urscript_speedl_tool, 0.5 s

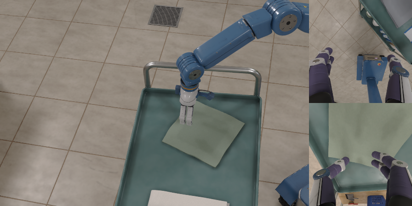R 16 1395 1111, -4 100 1, -24 0 -97, 53, tips 0 -36 145, 12 35 147, -12 34 147. L 349 1435 607, 0 100 0, -53 0 85, 126, tips 0 75 145, 12 -74 147, -12 -74 147. Camera 2261, -6 77 64, 100 7 0

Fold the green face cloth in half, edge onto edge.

speedl(in_tool([-0.029, 0.004, -0.008, 0.00, -0.02, 0.51]), a=5) # right
rq_move(147) # right
set_thumb([0.000, 0.000, 0.000]) # right
set_index([0.000, 0.000, 0.000]) # right
set_middle([0.000, 0.000, 0.000]) # right
speedl(in_tool([0.000, 0.000, 0.000, 0.00, 0.00, 0.00]), a=5) # left
rq_move(0) # left
set_thumb([0.000, 0.000, 0.000]) # left
set_index([0.000, 0.000, 0.000]) # left
set_middle([0.000, 0.000, 0.000]) # left
